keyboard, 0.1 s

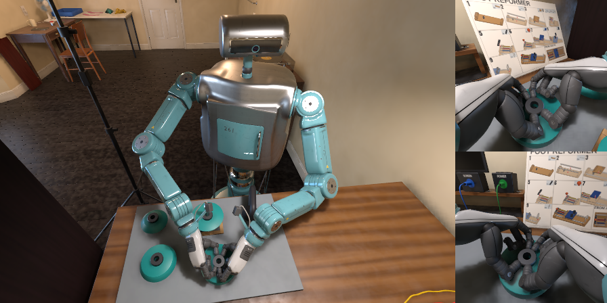R -21 714 255, 63 78 -3, -10 4 -99, 20, tips 14 22 107, 17 69 108, 6 45 63. L -17 715 254, -61 78 13, 17 -4 99, 20, tips 14 -22 106, 17 -70 108, 6 -45 63. Base. Camera 1566, 1 67 74, 100 -1 0

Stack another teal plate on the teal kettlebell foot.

R> r2 x15 L> r3 x15
